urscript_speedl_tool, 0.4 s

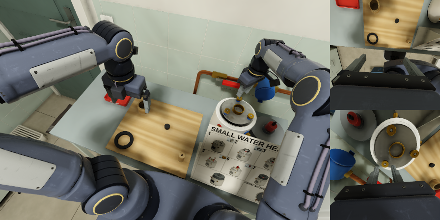R 356 569 486, 0 100 0, -88 0 -48, 36. L -112 429 318, 0 100 0, 94 0 -34, 110. Base. Head 20 56. Camera 812, 0 83 56, 100 0 0

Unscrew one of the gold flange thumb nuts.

speedl(in_tool([0.003, 0.002, 0.063, 0.00, 0.00, 0.00]), a=5) # right
rq_move(171) # right
speedl(in_tool([0.000, 0.000, 0.000, 0.00, 0.00, 0.00]), a=5) # left
rq_move(0) # left
set_base([0.000, 0.000, 0.000])
set_head([0.00, 0.00])
